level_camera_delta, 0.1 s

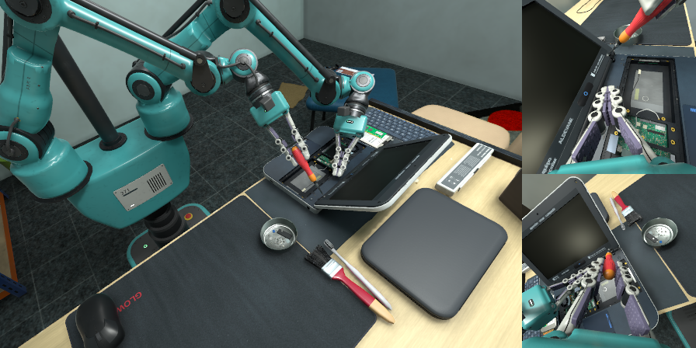R 42 476 520, 46 72 -52, -87 48 -10, 20. L 152 569 544, -34 57 -75, -91 0 42, 0. Camera 620, -8 71 70, 99 11 0

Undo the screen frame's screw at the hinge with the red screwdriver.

R500499500534552463480 L500503500501500500501
